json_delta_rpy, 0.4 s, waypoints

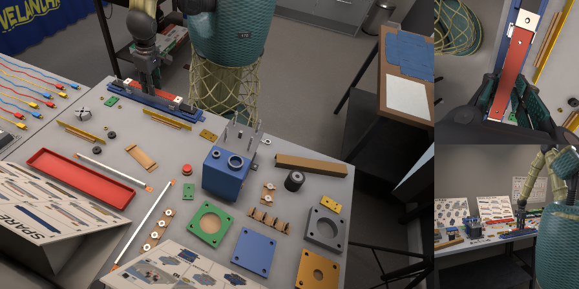R 459 -416 72, 0 0 -100, 82 -57 0, 29. Base. Camera 1212 -364 668, -60 18 -78, 19 98 8

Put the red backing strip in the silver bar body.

{"arm": {"position": {"x": -0.1, "y": -0.4, "z": -1.9}, "rotation": {"roll": 0.0, "pitch": 0.1, "yaw": -0.5}, "grip": 0.38}, "base": {"forward": 0.1, "left": 0.0, "turn_left": 0.0}}
